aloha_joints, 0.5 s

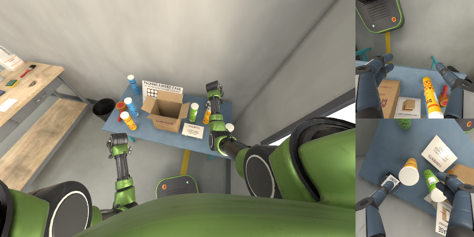R joints 12 25 76 -34 -80 -122, 631 -394 324, -1 0 -100, -34 94 0, 88, tips 0 -53 145, 12 52 146, -12 52 146. L joints 7 -13 114 -36 -82 -118, 397 323 274, -1 0 -100, 34 94 0, 88, tips 0 53 145, 12 -52 146, -12 -52 146. Torso joints 816. Base. Camera 101 -12 1091, 51 -9 -86, -17 -99 0
[0.119, -0.232, 1.996, -0.621, -1.434, -2.060, 0.70, 0.000, 0.053, 0.145, 0.012, -0.052, 0.146, -0.012, -0.052, 0.146, 0.201, 0.437, 1.329, -0.589, -1.392, -2.127, 0.70, 0.000, -0.053, 0.145, 0.012, 0.052, 0.146, -0.012, 0.052, 0.146, 0.816, 0.000, 0.000, 0.000]

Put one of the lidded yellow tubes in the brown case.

[0.119, -0.234, 1.996, -0.621, -1.432, -2.059, 0.70, 0.000, 0.053, 0.145, 0.012, -0.052, 0.146, -0.012, -0.052, 0.146, 0.202, 0.436, 1.329, -0.589, -1.391, -2.127, 0.70, 0.000, -0.053, 0.146, 0.012, 0.052, 0.147, -0.012, 0.052, 0.147, 0.838, 0.000, 0.000, 0.000]
